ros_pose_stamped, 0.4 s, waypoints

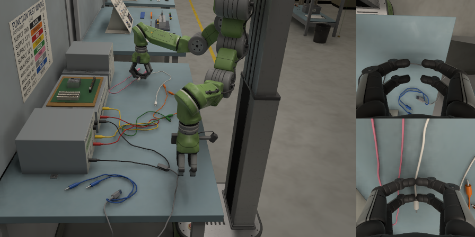R 421 -332 26, 0 0 -100, -97 26 0, 0, tips 18 -6 131, 18 7 131, -18 8 130, -18 -8 130. L 249 544 87, 0 -1 -100, 0 100 -1, 21, tips 18 18 131, 18 -18 131, -18 -18 131, -18 18 131. Base. Camera 354 1445 781, -7 -87 -49, -100 5 5
right_pose: {position: {x: 0.4209, y: -0.3322, z: 0.0262}, orientation: {x: -0.609, y: 0.793, z: -0.001, w: 0.001}}
right_gripper: {position: 0.0000}
right_thumb: {thumb_x: 0.0184, thumb_y: -0.0064, thumb_z: 0.1309}
right_index: {index_x: 0.0184, index_y: 0.0069, index_z: 0.1313}
right_middle: {middle_x: -0.0184, middle_y: 0.0080, middle_z: 0.1296}
right_ring: {ring_x: -0.0184, ring_y: -0.0079, ring_z: 0.1299}
left_pose: {position: {x: 0.2492, y: 0.5443, z: 0.0871}, orientation: {x: -0.002, y: 1.000, z: -0.004, w: 0.001}}
left_gripper: {position: 0.0207}
left_thumb: {thumb_x: 0.0185, thumb_y: 0.0184, thumb_z: 0.1308}
left_index: {index_x: 0.0184, index_y: -0.0183, index_z: 0.1307}
left_middle: {middle_x: -0.0184, middle_y: -0.0183, middle_z: 0.1305}
left_ring: {ring_x: -0.0184, ring_y: 0.0184, ring_z: 0.1306}
base: {forward: 0.0000, left: 0.0000, turn_left: 0.000}

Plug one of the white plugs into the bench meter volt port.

right_pose: {position: {x: 0.4220, y: -0.3342, z: 0.0370}, orientation: {x: -0.590, y: 0.808, z: 0.000, w: 0.000}}
right_gripper: {position: 0.0004}
right_thumb: {thumb_x: 0.0183, thumb_y: 0.0043, thumb_z: 0.1237}
right_index: {index_x: 0.0184, index_y: -0.0095, index_z: 0.1199}
right_middle: {middle_x: -0.0184, middle_y: -0.0063, middle_z: 0.1204}
right_ring: {ring_x: -0.0184, ring_y: 0.0071, ring_z: 0.1199}
left_pose: {position: {x: 0.2493, y: 0.5443, z: 0.0870}, orientation: {x: -0.002, y: 1.000, z: -0.004, w: 0.001}}
left_gripper: {position: 0.0208}
left_thumb: {thumb_x: 0.0185, thumb_y: 0.0183, thumb_z: 0.1308}
left_index: {index_x: 0.0184, index_y: -0.0187, index_z: 0.1310}
left_middle: {middle_x: -0.0184, middle_y: -0.0189, middle_z: 0.1311}
left_ring: {ring_x: -0.0184, ring_y: 0.0186, ring_z: 0.1311}
base: {forward: -0.0001, left: 0.0000, turn_left: 0.000}
